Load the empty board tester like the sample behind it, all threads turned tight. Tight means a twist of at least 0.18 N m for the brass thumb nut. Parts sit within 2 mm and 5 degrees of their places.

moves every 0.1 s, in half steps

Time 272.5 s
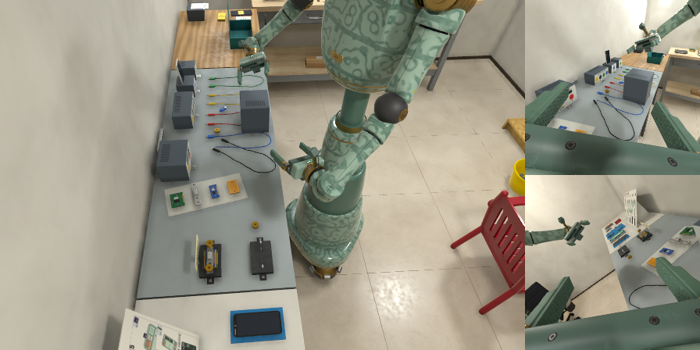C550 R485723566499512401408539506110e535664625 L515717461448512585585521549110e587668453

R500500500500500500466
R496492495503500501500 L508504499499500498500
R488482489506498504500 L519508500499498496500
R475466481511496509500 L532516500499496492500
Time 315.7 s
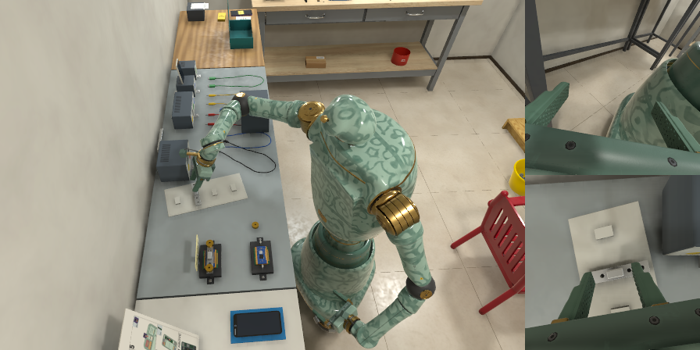C550 R427778468459590487471500596050e473737544 L558868390441535573576493565110e628791374

hold
hold
R502498499
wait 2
R500510500500500500485
R500520500
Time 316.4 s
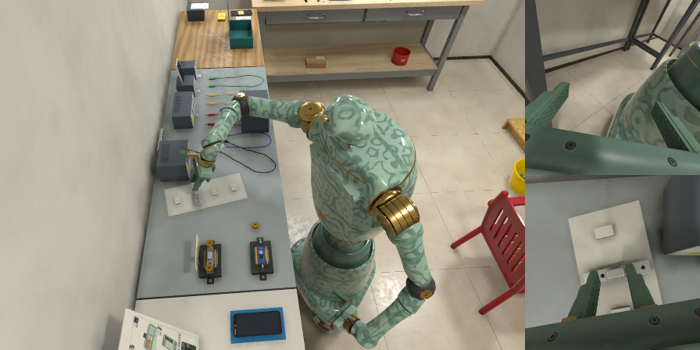C550 R427779468459590487471500596035e473737543 L558868390441535573576493565110e628791374

R500532500
R500538500
R500534500
R500524500
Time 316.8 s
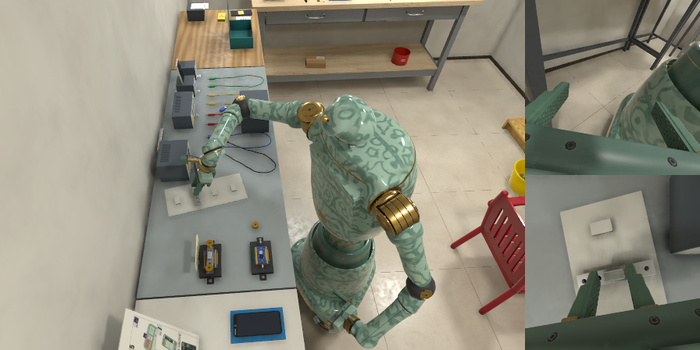C550 R427786468459590487471500596035e474741543 L558868390441535573576493565110e628791374

R500520500
R500516500
hold
hold
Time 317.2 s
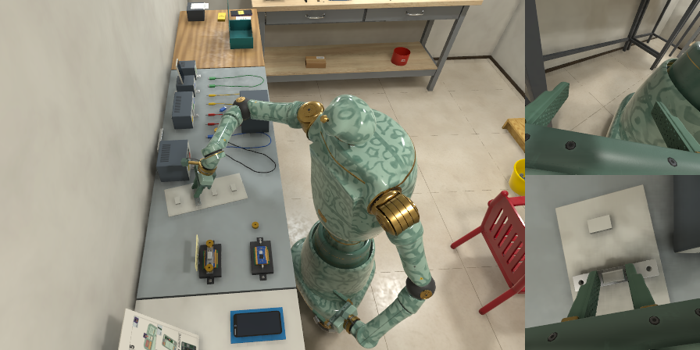C550 R427789468459590487471500596035e474742543 L558868390441535573576493565110e628791374

hold
hold
R500500500500500500465
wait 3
R503496501
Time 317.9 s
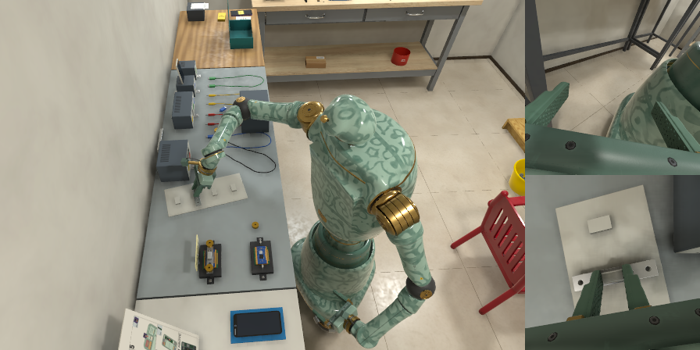C550 R427789468459590487471500596027e474742543 L558868390441535573576493565110e628791374

R503480501
R500458500
R504428494
R511408488497502499500
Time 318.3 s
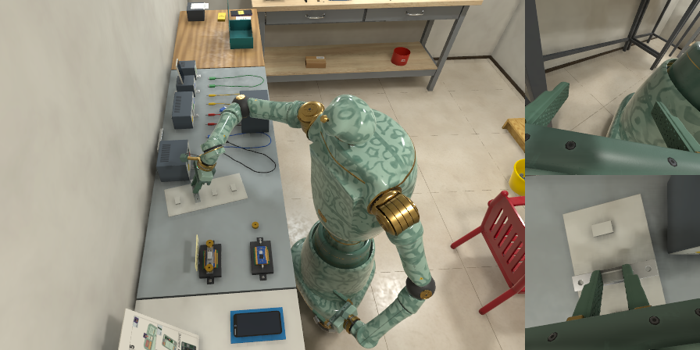C550 R428781468459590487471500596027e474739543 L558868390441535573576493565110e628791374

R528406471495502498500
R547422452489502493500
R562444434486502490500
R572466425483502487500
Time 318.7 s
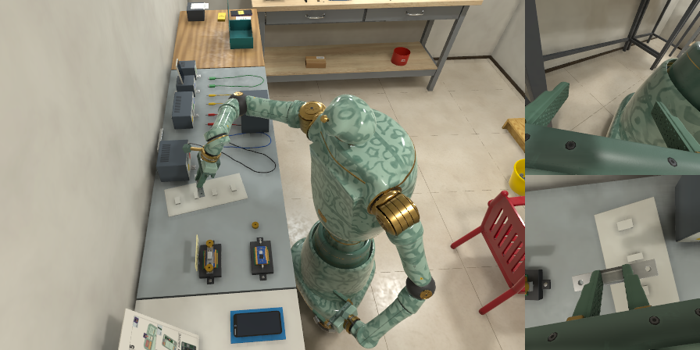C550 R434765461461591483473507596027e470733538 L558868390441535573576493565110e628791374

R578484419481500487500
R578494419481502487500
R576498419489504491500
R576498419494504496500e482488424
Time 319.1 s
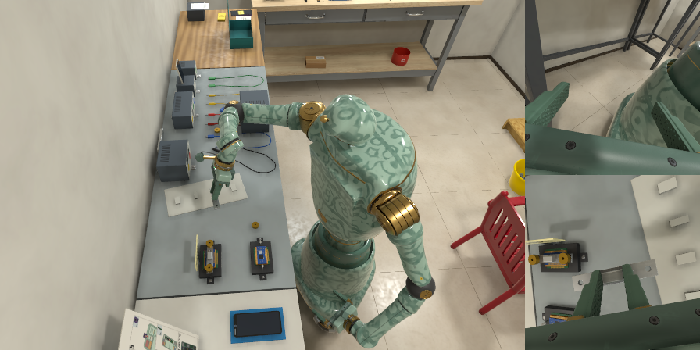C550 R453762441469591472476521595027e466735526 L558868390441535573576493565110e628791374

R577498421499506496500e483468419
R577498423501508497500e488460409
R575500424504508501500e495448398
R573498424510508505500e504434389
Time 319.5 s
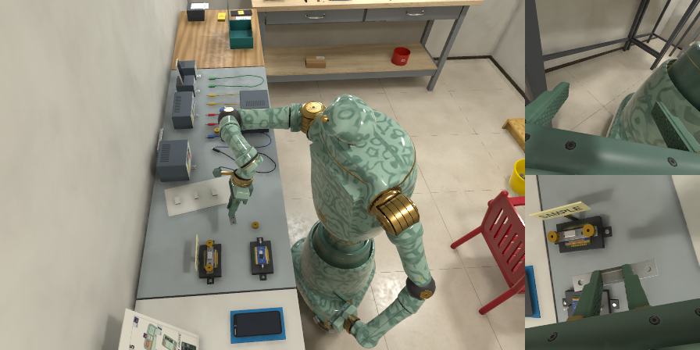C550 R469762424469591474481520596027e464726506 L558868390441535573576493565110e628791374

R572500427515510507500e519426375
R573502429520512510500e535430368
R571508429518510511500
R569518430516508509500e558470379
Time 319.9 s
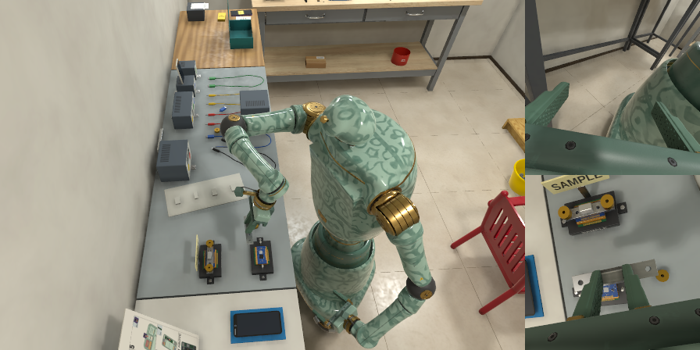C550 R484763409461591490488506599027e471713478 L558868390441535573576493565110e628791373

R558544442511506507500e552496404
R545564457506504504500e541518429
R524564477503502501500e523524461
R508550493e507518485
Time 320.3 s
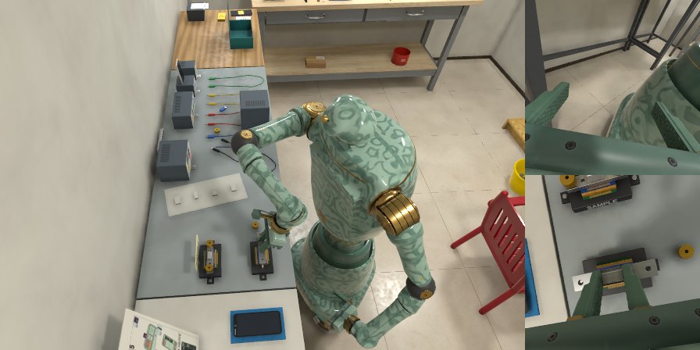C550 R494775399457590497492499600027e480714462 L558868390441535573576493565110e628791374

R503528501e499510498
hold
hold
R500498500
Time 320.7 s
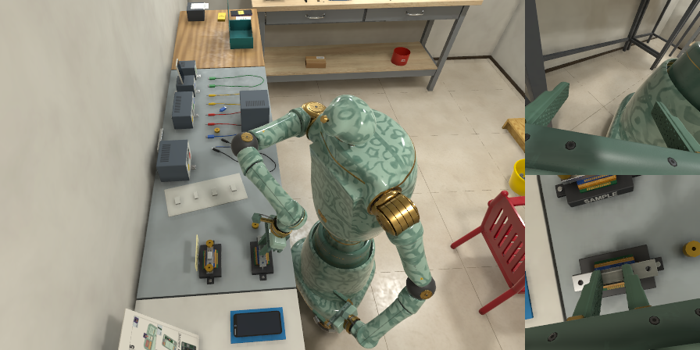C550 R494778399457590497492500600027e480715462 L559868390441535573576493565110e628791373

hold
R500504500498500501500
R501512502496502501500
R501520502
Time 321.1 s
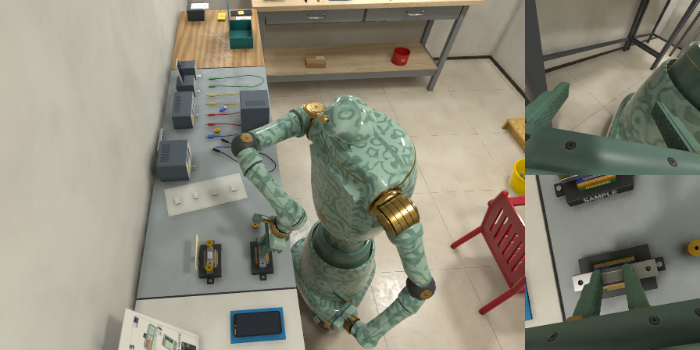C550 R494780399457590496493501600027e479716462 L558868390441535573576493565110e628791373

R501522502
R501520502
R501520502
R500514500
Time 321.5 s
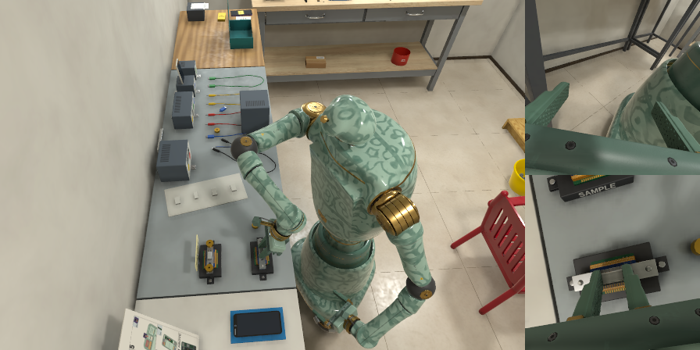C550 R494785399457590496493501600027e479719461 L558868390441535573576493565110e628791373

R500506500
hold
hold
R501500502500500500510
R501500502500500500509
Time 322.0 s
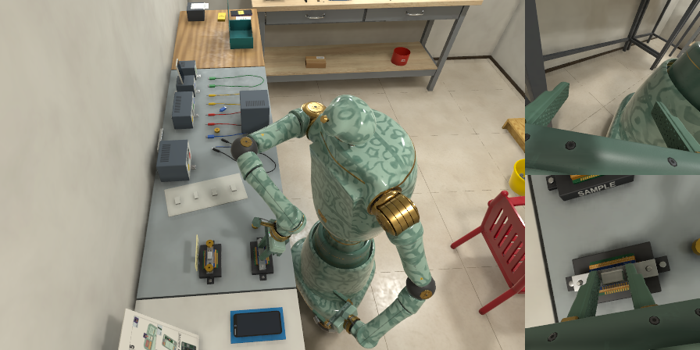C550 R494785399457590496493501600037e479720461 L558868390441535573576493565110e628791373

R500500500
hold
R500488500
R501468502
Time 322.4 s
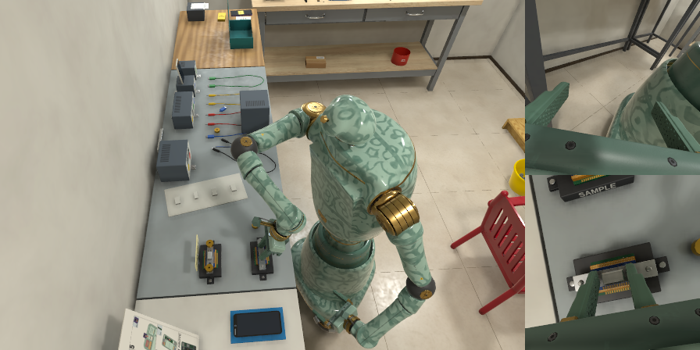C550 R494784399457590496493501600036e479719461 L558868390441535573576493565110e628791373

R499450515502490495500
R495440540506474487500
R489450561510458480514
R487476574512444475500
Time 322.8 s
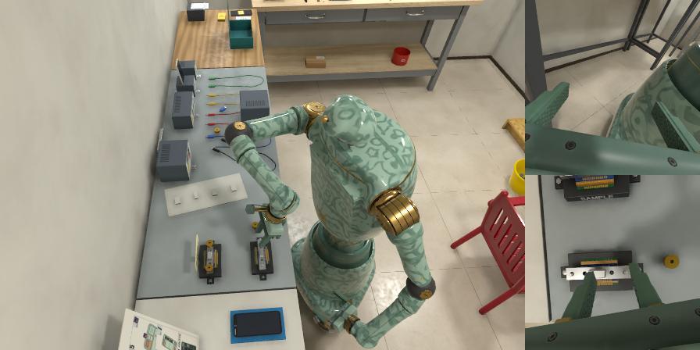C550 R492774406465594493476499597044e474713472 L559868390441535573576493565110e628791373

R488498578516436471500
R489508580519432470500
R491516579520434472500
R489524580521440474500
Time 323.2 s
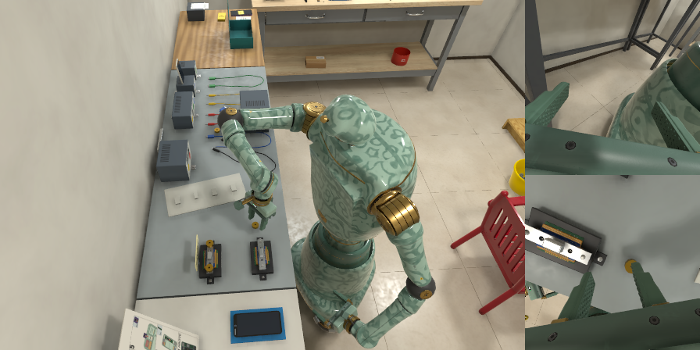C550 R490776425491600495429498570050e466714492 L558868390441535573576493565110e628791373

R491532566516454478500
R496538539508474487500
R499532515502490495500
hold
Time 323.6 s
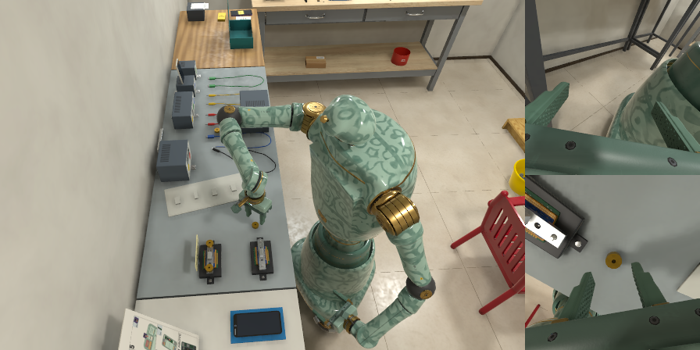C550 R489782432501600500418501557050e464718500 L558868390441535573576493565110e628791373

R500502500
hold
hold
R500506500500502500485
R501512502501508502500
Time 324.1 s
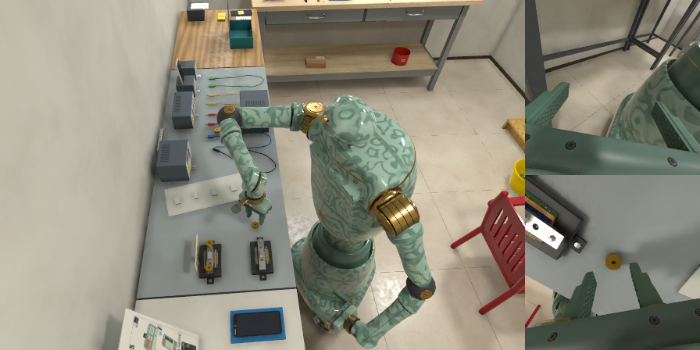C550 R489783432500600500419501558035e464719500 L558868390441535573576493565110e628791373

R499518503501514502500
R501522502500520500500
R500526500500520500500
R500526500500518500500
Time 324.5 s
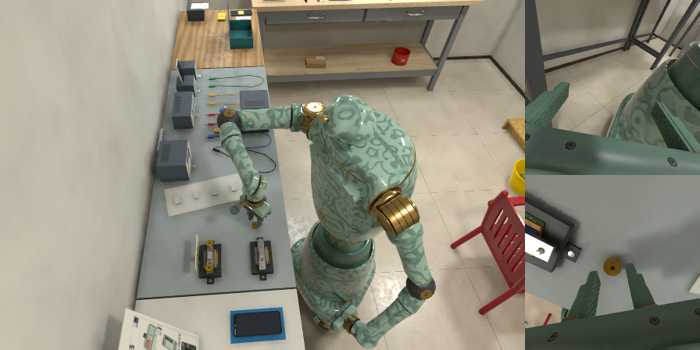C550 R488788432500600500426500567035e464722500 L558868390441535573576493565110e628791373

R500526500
R501526502501504502500
R501524502
R500518500
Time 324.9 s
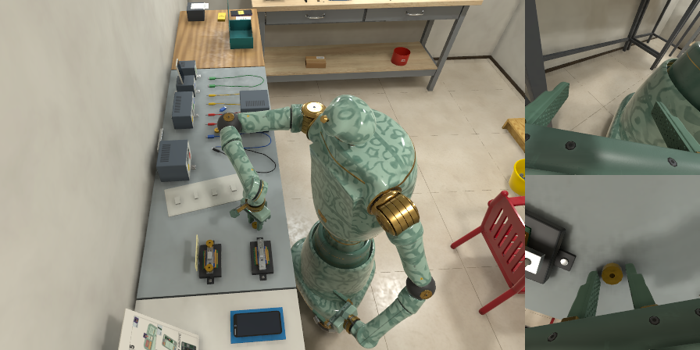C550 R489793433499600501429499571035e464726500 L558868390441535573576493565110e628791373

R500508500
hold
hold
R500500500
R500500500500500500465
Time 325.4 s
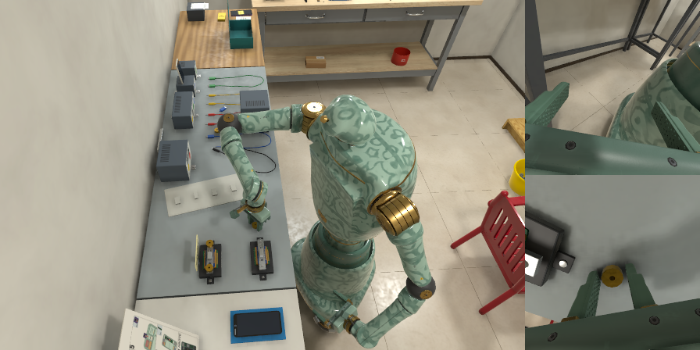C550 R488795432499600500429499571030e464726499 L558868390441535573576493565110e628791373

hold
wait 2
R500496500
R500480500
R502462499500496500500
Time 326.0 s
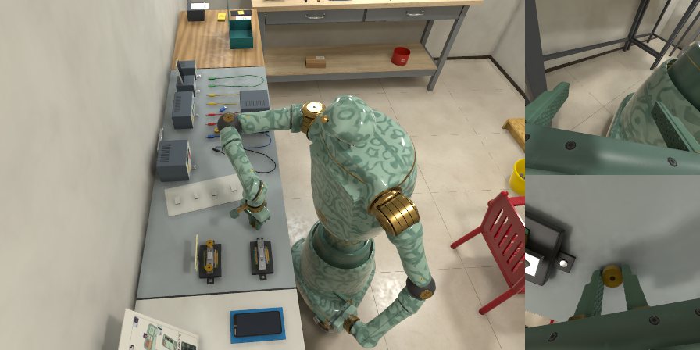C550 R488793432499600500429499571025e464726500 L558868390441535573576493565110e628791373

R502450499500480500500
R501448497500460500500
R501456496499442498500
R502468495499430498500
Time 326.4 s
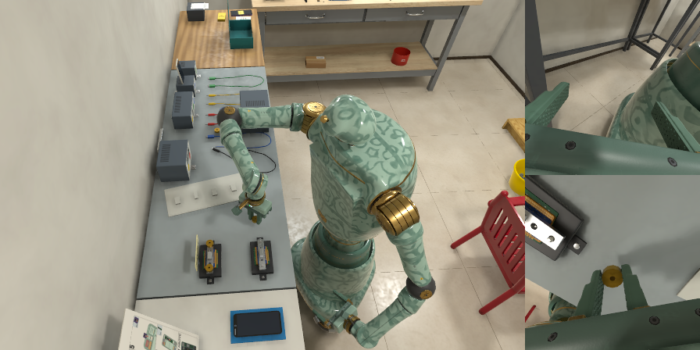C550 R488784432499600500416499555025e464718500 L558868390441535573576493565110e628791373

R502476493500426500500
R504480492500426500500
R503482490500428500500
R503482490500428500500
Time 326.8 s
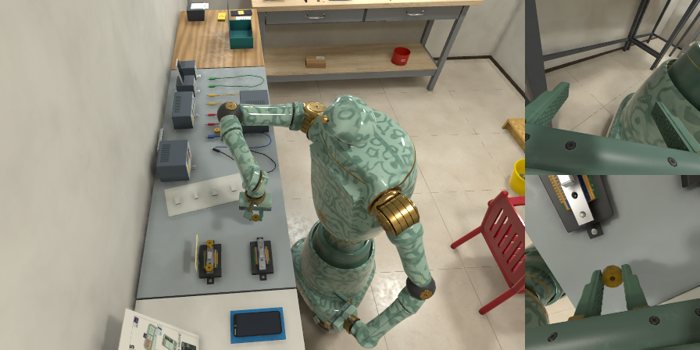C550 R489779430500600500400500504025e465712498 L558868390441535573576493565110e628791373

R502484489500428500500
R504484488500426500500
R504486488500426500500
R504488488500426500500
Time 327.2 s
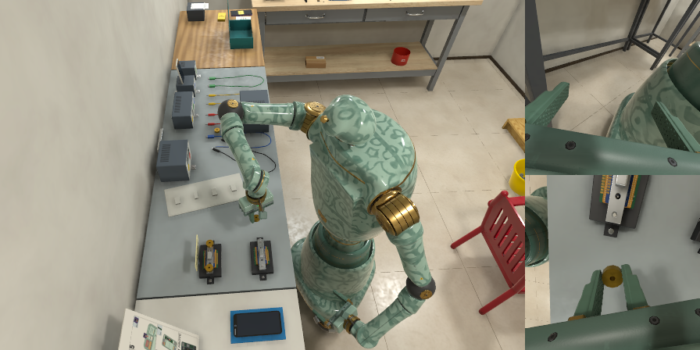C550 R490776428500600500416500446025e467708495 L558868390441535573576493565110e628791373

R504490486500426500500
R504490486500426500500
R504490486500428500500
R503492484500428500500
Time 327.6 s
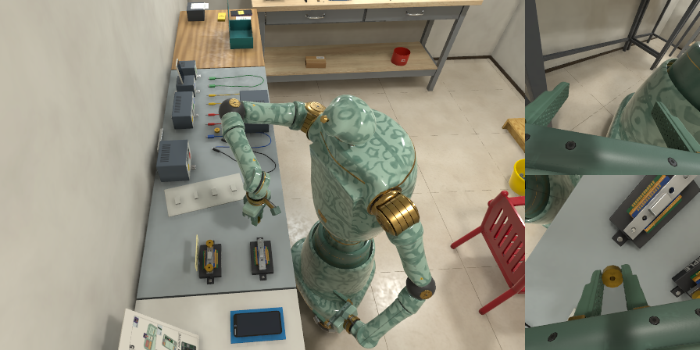C550 R490774424500600500456500410025e468704492 L558868390441535573576493565110e628791373

R505492484500426500500
R505494484500426500500
R505494484500426500500
R505494484500426500500
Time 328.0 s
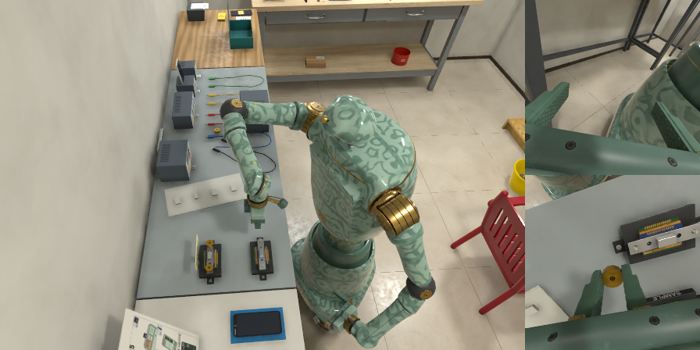C550 R491773421500600500509500400025e470702489 L558868390441535573576493565110e628791373

R504494482500428500500
R506496481500428500500
R506496479500426500500
R505496477500426500500
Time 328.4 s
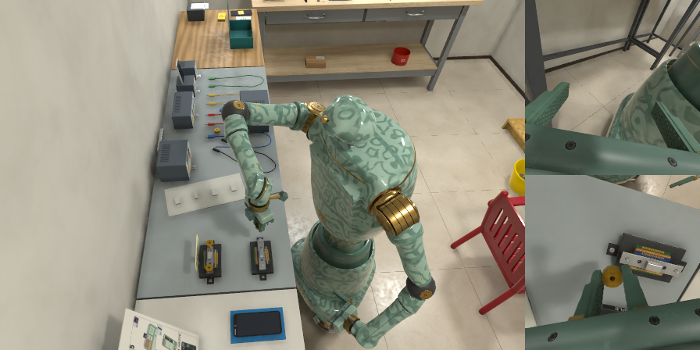C550 R492772417500600500553500415025e472700484 L558868390441535573576493565110e628791373

R506498475500428500500
R508504474500434500500
R506514481498454501500
R504520488498476501500
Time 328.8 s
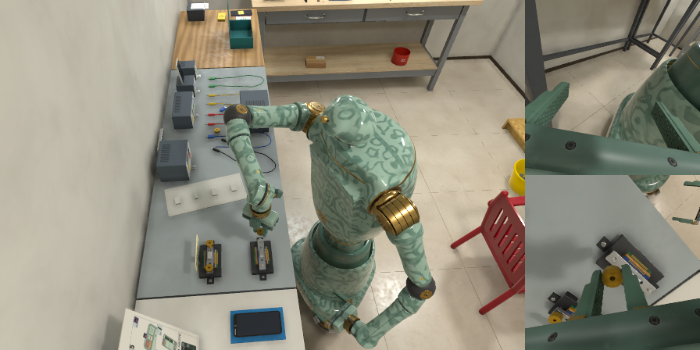C550 R493772412500600500587500451025e473700479 L558868390441535573576493565110e628791373

R502514495
R501506497500498500500
hold
hold
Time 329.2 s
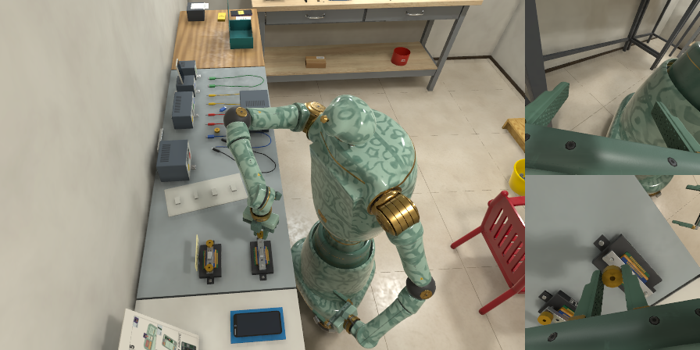C550 R494775410500600500590500457025e473702478 L558868390441535573576493565110e628791373

R501498502
hold
R501498502
hold
R501498502
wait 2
R501510502
R499522503
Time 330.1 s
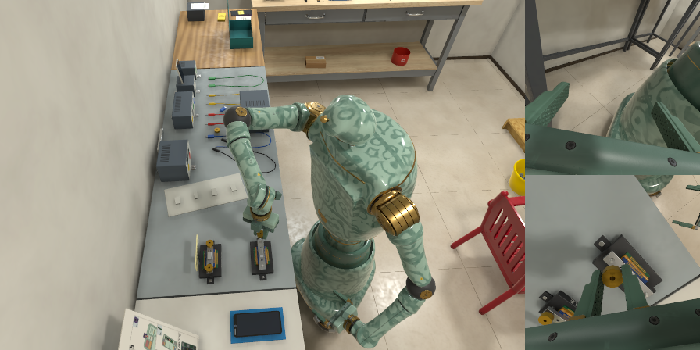C550 R494776411500600500590500457025e473702478 L558868390441535573576493565110e628791373

R499532503
R500536500
R500530500
R500520500
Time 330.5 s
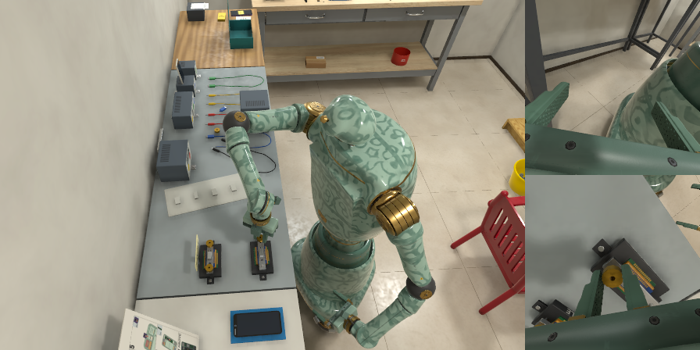C550 R493782411500600500590500457025e472706477 L558868390441535573576493565110e628791373

R501514502
R503510501502500499500
R500506500
hold
